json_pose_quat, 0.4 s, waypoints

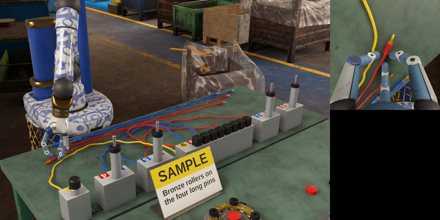R 380 -211 16, 6 -25 -97, -98 -22 0, 24, tips 0 -23 147, 18 10 147, -14 9 145. Base. Camera 1654 -671 764, -73 56 -40, 61 79 -1
{"arm": {"position": [0.380, -0.211, 0.016], "rotation": [0.080, 0.774, -0.619, 0.105], "gripper": 0.024, "thumb": [0.000, -0.023, 0.147], "index": [0.018, 0.010, 0.147], "middle": [-0.014, 0.009, 0.145]}, "base": [0.000, 0.000, 0.000]}

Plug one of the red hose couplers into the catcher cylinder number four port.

{"arm": {"position": [0.377, -0.207, 0.037], "rotation": [0.080, 0.776, -0.617, 0.103], "gripper": 0.023, "thumb": [0.000, -0.019, 0.146], "index": [0.017, 0.010, 0.147], "middle": [-0.017, 0.010, 0.147]}}
